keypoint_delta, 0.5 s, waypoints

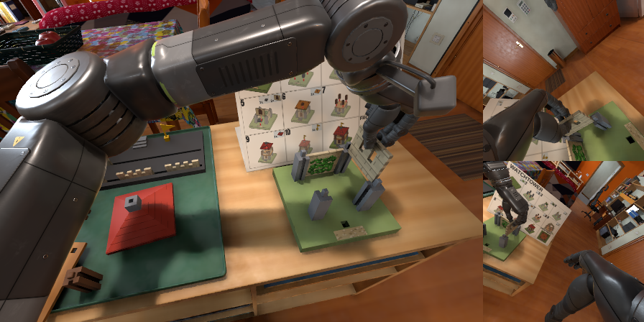R 469 113 101, 0 100 0, -5 0 100, 96, tips 15 -12 123, 21 106 124, 4 106 125, -13 107 122, -28 104 102. L 219 256 263, 3 100 7, -97 5 -23, 1, tips 15 -38 124, 25 -53 126, 7 -54 125, -10 -39 57, -22 -41 51. Base. Camera 420, -5 74 67, 100 6 0

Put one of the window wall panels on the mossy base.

R500500500t500500500 L500537500505499502496500499t504482493i497511495m499509495r500500500l501500500 B500500500
